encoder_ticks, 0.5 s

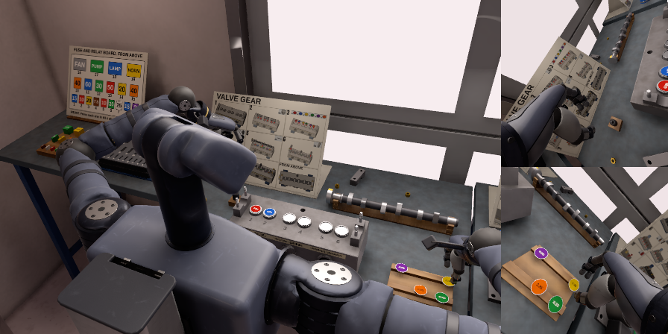R joints 71 95 -84 116 76 -41 16, 450 -427 60, 0 0 -100, 98 19 0, 33, tips 15 23 125, 24 71 126, 7 71 125, -10 40 66, -21 39 60. L joints 88 60 -73 104 89 -68 5, 554 228 202, 0 1 -100, -78 63 0, 40, tips 14 -19 124, 24 -75 125, 6 -74 125, -10 -40 66, -21 -39 60. Torso joints 621. Base. Camera -323 -330 874, 71 39 -58, 43 -90 -8
2856,3126,1087,3368,2910,1576,2228,33,15,23,125,24,71,126,7,71,125,-10,40,66,-21,39,60,3045,2725,1212,3227,3058,1277,2110,40,14,-19,124,24,-75,125,6,-74,125,-10,-40,66,-21,-39,60,621,0,0,2048

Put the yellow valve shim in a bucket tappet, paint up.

2815,3104,1055,3352,2840,1641,2274,23,15,29,125,24,65,126,7,66,125,-10,40,66,-21,39,59,3045,2725,1212,3227,3058,1277,2110,40,15,-20,124,24,-75,125,6,-74,125,-10,-40,66,-21,-39,60,621,0,0,2048
